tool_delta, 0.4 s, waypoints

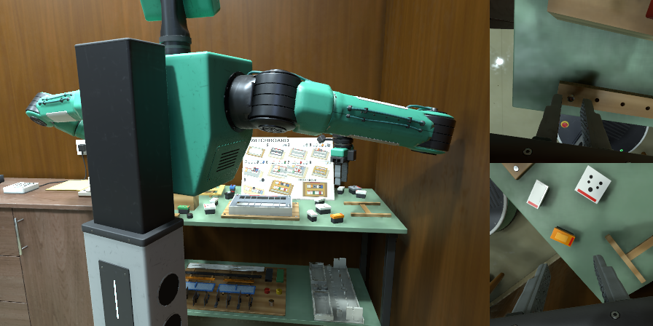R 346 302 1170, -1 100 -1, 59 1 81, 52. L -387 420 1250, 0 100 0, 99 0 -15, 23. Base. Camera 459, 0 20 98, 100 2 0

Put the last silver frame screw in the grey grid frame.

R500500500500500500500 L500500513500500500500 B500500500
